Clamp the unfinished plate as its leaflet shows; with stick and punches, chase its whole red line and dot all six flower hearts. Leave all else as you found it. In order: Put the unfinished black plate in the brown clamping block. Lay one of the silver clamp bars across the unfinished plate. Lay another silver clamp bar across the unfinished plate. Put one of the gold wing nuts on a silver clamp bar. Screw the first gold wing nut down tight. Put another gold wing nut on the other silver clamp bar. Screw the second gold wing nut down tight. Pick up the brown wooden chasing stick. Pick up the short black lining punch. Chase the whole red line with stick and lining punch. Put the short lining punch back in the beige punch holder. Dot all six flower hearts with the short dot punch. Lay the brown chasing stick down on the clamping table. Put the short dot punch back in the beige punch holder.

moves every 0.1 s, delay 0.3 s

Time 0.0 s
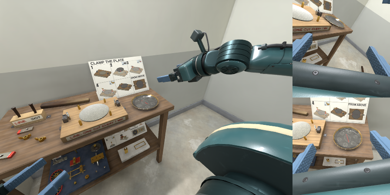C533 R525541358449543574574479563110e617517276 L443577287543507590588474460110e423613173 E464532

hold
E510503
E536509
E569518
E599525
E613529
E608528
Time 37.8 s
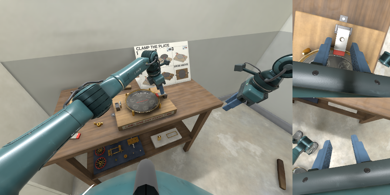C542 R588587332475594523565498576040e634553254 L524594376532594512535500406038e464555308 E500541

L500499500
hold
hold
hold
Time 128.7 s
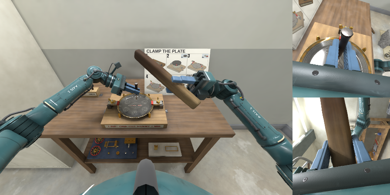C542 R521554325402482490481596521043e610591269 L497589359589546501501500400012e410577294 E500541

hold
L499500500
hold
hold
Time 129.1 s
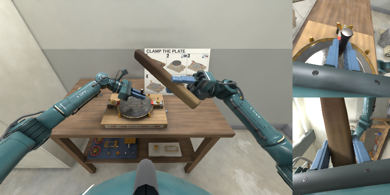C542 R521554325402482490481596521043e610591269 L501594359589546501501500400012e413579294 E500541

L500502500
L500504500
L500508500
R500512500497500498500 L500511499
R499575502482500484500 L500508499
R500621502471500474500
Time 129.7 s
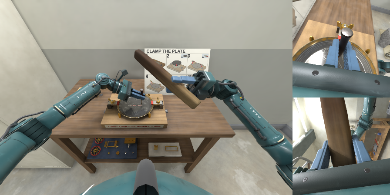C542 R521554325402482490481596521043e610591269 L501596359589546501501500400012e413580294 E500541

R501533501492500493500e502503494 L500503500
R500410500522500519500 L499499500
R497398498523500519500 L497498499
R495454495 L494498500
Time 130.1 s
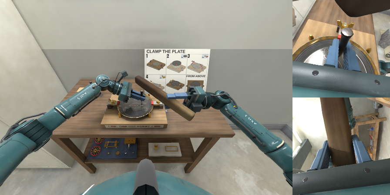C542 R521584325400500491500600498044e611592264 L501596359589545502501501400012e413580294 E500541

L496503500
R499511500498500499500 L498508500
R499575501483500484500 L500508499
R500621501472501474500 L500507500
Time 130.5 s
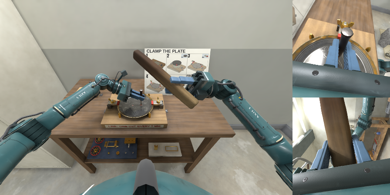C542 R520554324402483490481596520043e609591269 L499596359589547501501500400012e412580293 E500541

R501532500492500494500 L500503500
R500410500522500520500 L499499500
R496398498522500518500 L497497499
R495455495511500509500 L495498500
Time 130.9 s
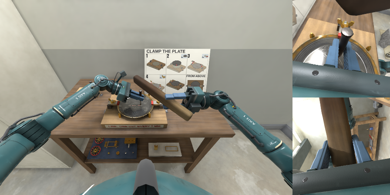C542 R519583324400500491500600499045e611593264 L499596359589546502501501400012e412580293 E500541

R497493498 L496503500
R499511500498500499500 L498509500
R499575502483500484500
R500621502471500474500
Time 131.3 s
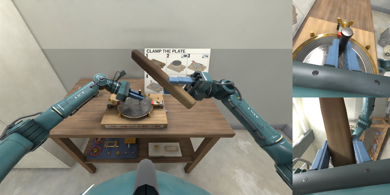C542 R518554324402483490481596520043e609591269 L498596358589546501501500400012e411579293 E500541

R501533501492500494500 L500503500
R499410499522500519500e489502514 L500499500
R496398497523501519500 L497497500
R496455495511500510500 L494497500
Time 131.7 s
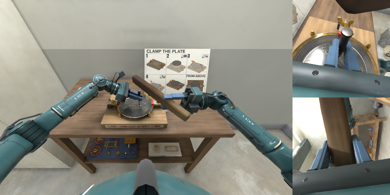C542 R518583324400500491500600498045e611592265 L497596359589546502501501400012e411580293 E500541

R497493499 L496503500
R498512500497500498500 L498509499
R499576501482500484500 L500508500
R501621502472500474500 L500507500
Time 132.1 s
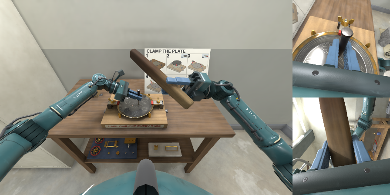C542 R517554323402482490481596521043e608592270 L496595359589546501501501400012e410579292 E500541

R501532501493500494500 L500503500
R500409500522500519500 L500499500
R499397499522500519500
R501453497511500510500
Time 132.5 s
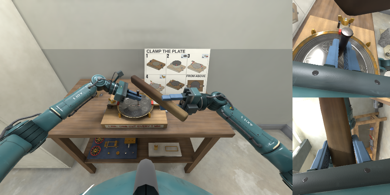C542 R516583324400500491500600499045e610593265 L496596359589546502501500400012e410580292 E500541

L500499500
R501499500501500501500
hold
hold
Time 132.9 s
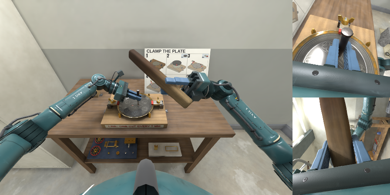C542 R516554323402483490481596520042e608591270 L496596358589546501501500400012e410579292 E500541

R500500499501499500500 L497497500
R499500498501498500500 L494494500500500499500
R495499498 L491494500
R492499499 L491498500
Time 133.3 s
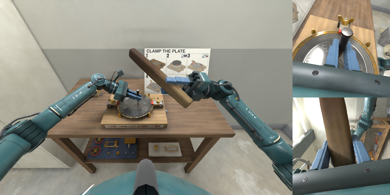C542 R516554323402483490481596521042e608591270 L496596358589546501501500400012e410579292 E500541

R492499500 L493502500
R495500500 L495505500
L498509500
R500512500497500498500 L499511499
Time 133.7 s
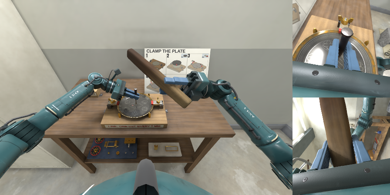C542 R514554323402483488481596521042e607591271 L492594358589546501501500400012e408579291 E500541

R499575502482500484500 L500508499
R500621502471500474500 L500506499
R501533500492500494500 L500503500
R500409499522500520500e489501514 L500499500
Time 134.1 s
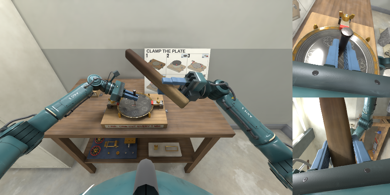C542 R513558323402486489484597517042e609591270 L491596359589545502501501400012e408580291 E500541

R496398497523500519490e488498520 L497497499
R495455496511500508490e492499511 L494497500
R497493498502500501490e497500502 L495503500
R499511500497500498500 L499508500
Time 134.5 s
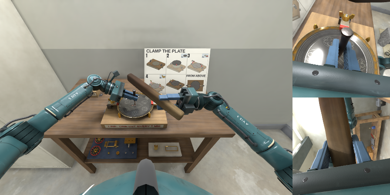C542 R513558323402485488483597517042e606592271 L491596358589546501501500400012e408579291 E500541

R499575501482500484500 L500508499
R500622502471500474500
R501532501492500494500 L501503500
R499410499522500520500 L500499500
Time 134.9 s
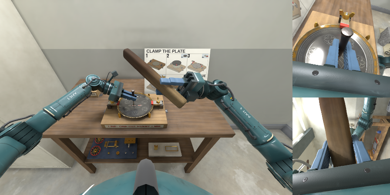C542 R512559322402486488484597517042e608592270 L490596359589545502501501400012e407580290 E500541

R496398497523501519500 L497497499
R495454495512500510500 L495497499
L496502500
R499511500497500498500 L498508500
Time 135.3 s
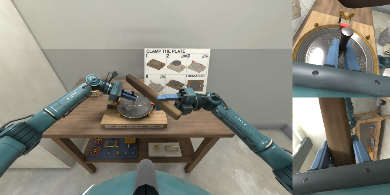C542 R511559322402486488484597517042e606592272 L489596358589546501501500400012e407579290 E500541

R499575501482500484500 L499508500
R500621501472500474500 L500506500
R501534501493500494500 L500503500
R500410500522500519500e489501515 L500499500
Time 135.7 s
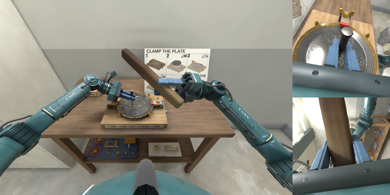C542 R510558322402486488484597517042e608592270 L488596359589545501501501400012e407580290 E500541

R499397499523500519500e489497520 L500498500
R501455497511500510500e493500509
R502493500e497502500 L501499500
Re499502499
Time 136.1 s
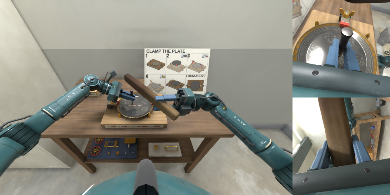C542 R510558322402486488485597517042e606592272 L488596358589546501501500400012e406579290 E500541

hold
hold
L500499500
L499492502
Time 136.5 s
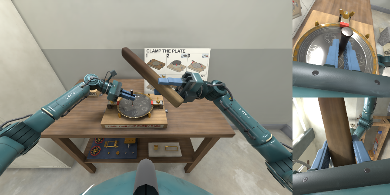C542 R510554321402483488481596520042e606592272 L488595358589546501501500400012e406579290 E500541

L496481504
L492475510500496500500
L487479516500489501500
L482485522500484502500
L479489525499482503500
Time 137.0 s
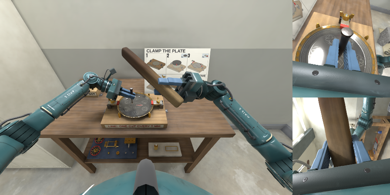C542 R510554321402483488481596520042e606592272 L487590360589546502502500400012e406576291 E500541

L478491527499482503500
L477491528499481503500
L477491526500483502500
L480492522500485502500
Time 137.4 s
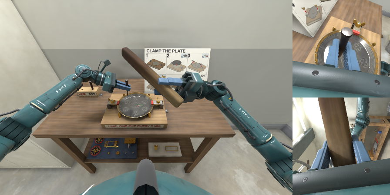C542 R510554322402483488481596520042e606592272 L480584369585549521524500403012e401572290 E500541

L486495515500490501500
L494498506500495501500
hold
L500499500
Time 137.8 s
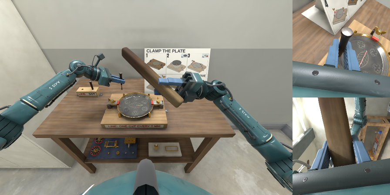C542 R510554322402483488481596520042e606592272 L471581379576551539546500411012e399569290 E500541

hold
L500498499500498500500
L501495498500493500500
L499492498501488500500
